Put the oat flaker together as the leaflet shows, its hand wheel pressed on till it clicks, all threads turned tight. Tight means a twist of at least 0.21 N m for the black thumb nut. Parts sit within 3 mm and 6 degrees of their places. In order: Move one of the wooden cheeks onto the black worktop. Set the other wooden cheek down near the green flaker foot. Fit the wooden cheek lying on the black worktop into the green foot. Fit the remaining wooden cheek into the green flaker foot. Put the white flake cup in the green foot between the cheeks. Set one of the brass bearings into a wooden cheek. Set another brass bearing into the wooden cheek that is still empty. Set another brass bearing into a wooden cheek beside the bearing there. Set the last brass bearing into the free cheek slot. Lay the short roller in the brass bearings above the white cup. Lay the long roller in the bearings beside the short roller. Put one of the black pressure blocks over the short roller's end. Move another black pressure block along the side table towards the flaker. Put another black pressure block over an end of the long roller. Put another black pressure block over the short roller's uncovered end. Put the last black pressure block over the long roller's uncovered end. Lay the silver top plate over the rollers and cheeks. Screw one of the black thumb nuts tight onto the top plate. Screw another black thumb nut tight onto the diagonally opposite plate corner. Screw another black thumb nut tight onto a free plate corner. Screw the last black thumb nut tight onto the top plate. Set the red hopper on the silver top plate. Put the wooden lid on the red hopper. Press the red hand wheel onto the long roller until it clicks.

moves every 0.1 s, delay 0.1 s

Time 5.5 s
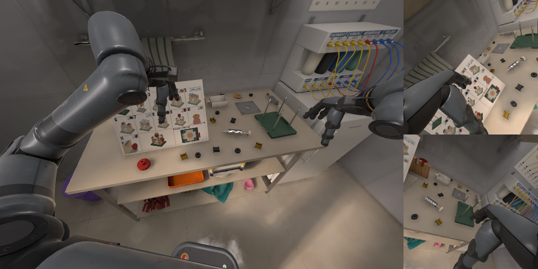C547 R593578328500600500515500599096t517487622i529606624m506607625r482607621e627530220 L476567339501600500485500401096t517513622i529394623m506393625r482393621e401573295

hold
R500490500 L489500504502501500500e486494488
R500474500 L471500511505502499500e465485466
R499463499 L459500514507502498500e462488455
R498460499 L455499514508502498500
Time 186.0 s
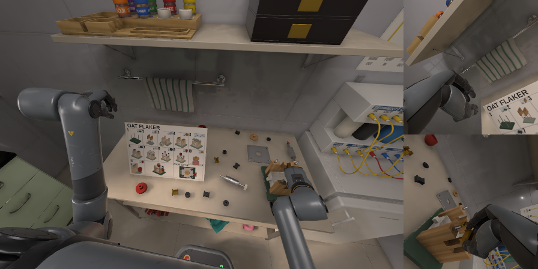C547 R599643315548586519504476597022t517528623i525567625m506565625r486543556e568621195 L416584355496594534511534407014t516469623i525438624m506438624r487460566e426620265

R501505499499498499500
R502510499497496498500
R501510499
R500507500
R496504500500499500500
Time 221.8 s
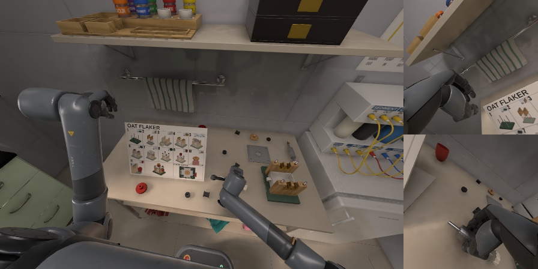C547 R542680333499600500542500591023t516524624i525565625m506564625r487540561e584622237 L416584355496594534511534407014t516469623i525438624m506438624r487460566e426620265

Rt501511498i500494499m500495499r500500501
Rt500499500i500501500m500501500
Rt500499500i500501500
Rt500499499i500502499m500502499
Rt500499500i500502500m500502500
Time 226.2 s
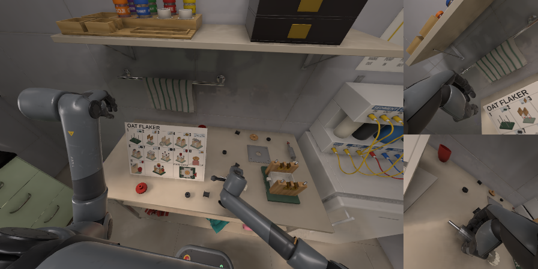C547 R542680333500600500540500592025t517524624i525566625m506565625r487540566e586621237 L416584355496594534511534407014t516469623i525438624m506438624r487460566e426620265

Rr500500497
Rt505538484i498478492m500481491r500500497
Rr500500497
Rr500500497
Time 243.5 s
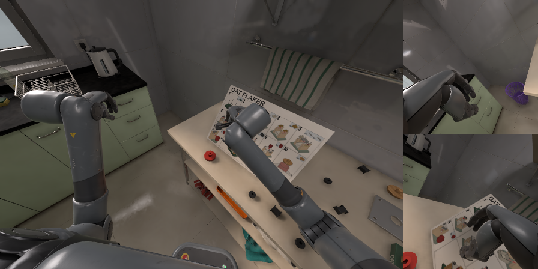C547 R533603358500597526501474597047t517515624i526578625m506578624r487540567e583612264 L416586355496594534511534407014t516469623i525438624m506438624r487460566e426620263

R500511500e499515503 L500510499e498514505
L500504499
hold
hold
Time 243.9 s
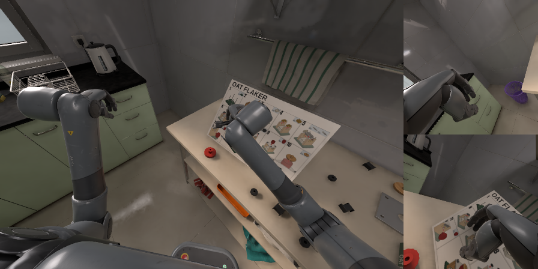C547 R533601358500597526501474597047t517515624i526578625m506578624r487540567e583611265 L416584355496594534511534407014t516469623i525438624m506438624r487460566e426619265

hold
hold
R500481500t500498500i500502500m500502500
R500460500t500496500i500505500m500505500
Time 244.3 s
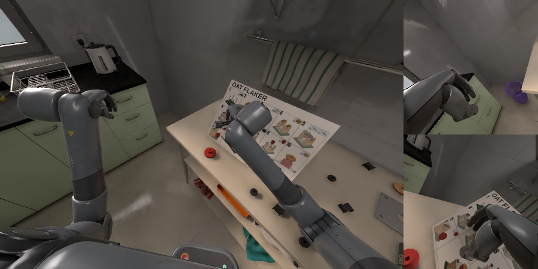C547 R533599358500597526501474597047t517515624i526579625m506579624r487540567e582611267 L416584355496594534511534407014t516469623i525438624m506438624r487460566e426620265

R500450500
R499451500
R500452500
R500455500
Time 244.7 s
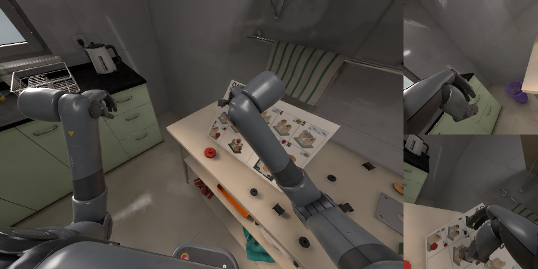C547 R533575358500597526501474597055t517511624i527583625m506583624r487540567e579602278 L416584355496594534511534407014t516469623i525438624m506438624r487460566e426620265

R500471500
hold
hold
hold
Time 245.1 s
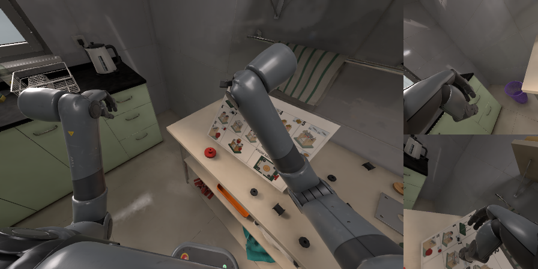C547 R533570358500597526501474597055t517511624i527583625m506583624r487540567e577598283 L416584355496594534511534407014t516469623i525438624m506438624r487460566e426620265

hold
R500500500e506497501
Re521488502
Re535478502
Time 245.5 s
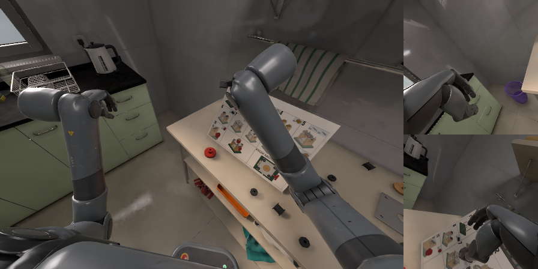C547 R533570358500597526501474597055t517511624i527583625m506583624r487540567e581596283 L416584355496594534511534407014t516469623i525438624m506438624r487460566e426620265

Re540471501
Re539467500
Re536465499
Re533461498
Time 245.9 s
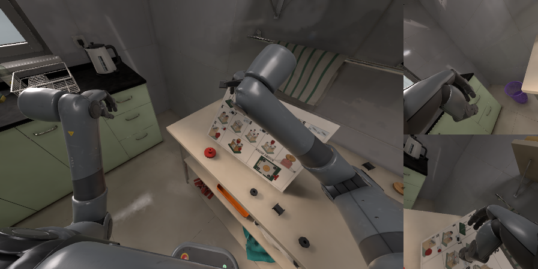C547 R533570358500597526501474597055t517511624i527583625m506583624r487540567e597582284 L416584355496594534511534407014t516469623i525438624m506438624r487460566e426620265

R501499500e529459496
Re525457495
Re523456493
Re519455492
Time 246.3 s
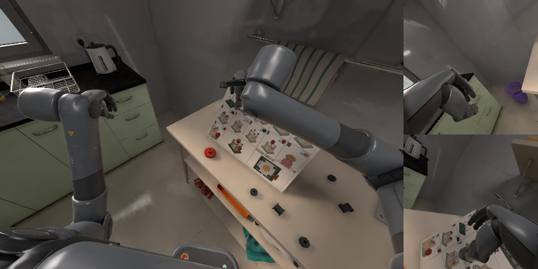C547 R533570358500597526501474597055t517511624i527583625m506583624r487540567e608564282 L416584355496594534511534407014t516469623i525438624m506438624r487460566e426620265

Re514455492
Re510459492
Re506473494
R501500500
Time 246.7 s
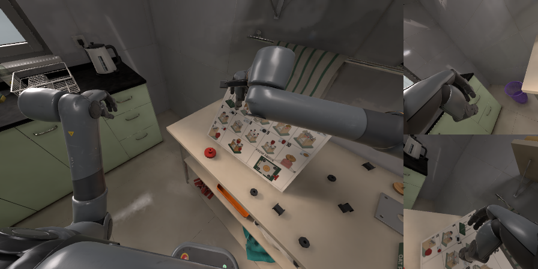C547 R533570358500597526501474597055t517511624i527583625m506583624r487540567e613548279 L416584355496594534511534407014t516469623i525438624m506438624r487460566e426620265

hold
hold
L500500500
R502499498500501500500
